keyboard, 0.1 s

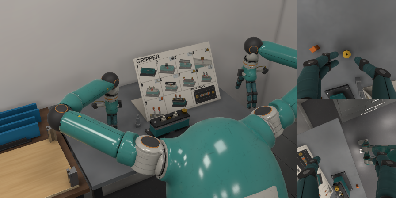R 415 872 1276, 0 100 -1, 20 -1 -98, 126, tips 0 -75 146, 12 74 147, -12 74 147. L -158 1008 1231, -1 100 0, -9 0 100, 39, tips 0 29 145, 12 -28 146, -12 -28 147. Base. Camera 1060, 0 57 82, 100 0 0

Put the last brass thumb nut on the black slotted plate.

L> d1 f6 w1 x1
